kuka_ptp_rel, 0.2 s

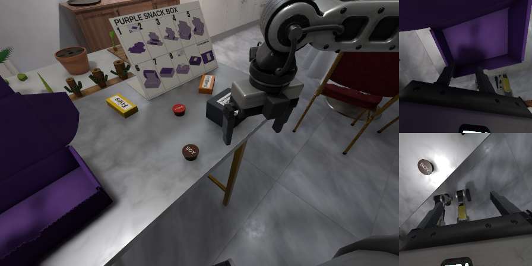R joints 110 59 -101 128 -79 89 -112, 338 -209 160, 0 -1 -100, 0 -100 1, 110. L joints 130 82 -121 129 -80 94 -133, 316 321 163, 0 0 -100, 1 -100 0, 50. Torso joints 365. Base. Camera 117 -23 438, 66 -20 -73, -28 -96 0

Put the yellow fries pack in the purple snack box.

R: PTP_REL {A1 -0.02, A2 0.11, A3 -0.02, A4 -0.01, A5 -0.03, A6 -0.02, A7 -0.12}
L: PTP_REL {A1 -0.02, A2 -0.09, A3 0.00, A4 -0.01, A5 0.01, A6 -0.02, A7 0.06}
SET_base({forward 7.7, left 1.1, turn_left 7.16})
